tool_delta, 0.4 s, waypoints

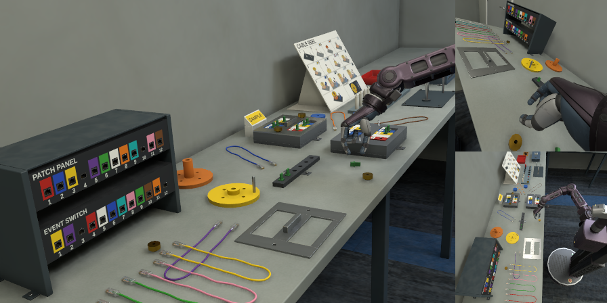R 293 444 1266, -5 94 -33, -100 -3 7, 12, tips 13 22 104, 13 57 105, 5 37 62, -8 34 55, -18 33 50. Base. Camera 529, -2 32 95, 100 8 0

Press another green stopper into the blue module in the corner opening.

R465491488476513559501t500500500i500500500m500500500r500500499l500500500 B500500500
